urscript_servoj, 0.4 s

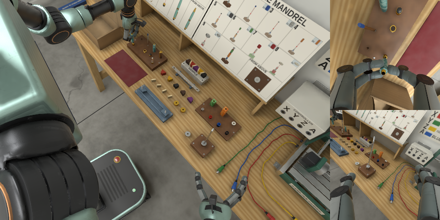R joints -41 58 102 -14 25 119, 409 -351 194, 75 55 -36, 66 -65 38, 126, tips 0 -75 146, 12 74 147, -12 74 147. L joints 17 24 69 21 -86 25, 504 428 77, 3 3 -100, -84 -54 -4, 5, tips 0 12 130, 12 -10 131, -12 -10 130. Torso joints 931. Base. Camera 170 -336 927, 27 35 -90, 84 -54 4
servoj([-0.7172, 1.0102, 1.7789, -0.2501, 0.4297, 2.0768]) # right
rq_move(0) # right
set_thumb([0.000, -0.075, 0.146]) # right
set_index([0.012, 0.074, 0.147]) # right
set_middle([-0.012, 0.074, 0.147]) # right
servoj([0.3003, 0.4138, 1.2124, 0.3720, -1.5059, 0.4290]) # left
rq_move(245) # left
set_thumb([0.000, 0.012, 0.130]) # left
set_index([0.012, -0.010, 0.131]) # left
set_middle([-0.012, -0.010, 0.130]) # left
set_torso([0.931])
set_base([0.000, 0.000, 0.0000])

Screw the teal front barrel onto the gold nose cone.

servoj([-0.7167, 1.0099, 1.7785, -0.2515, 0.4299, 2.0781]) # right
servoj([0.3052, 0.3922, 1.1853, 0.3321, -1.4776, 0.7020]) # left
rq_move(251) # left
set_thumb([0.000, 0.011, 0.129]) # left
set_index([0.012, -0.007, 0.129]) # left
set_middle([-0.012, -0.008, 0.130]) # left
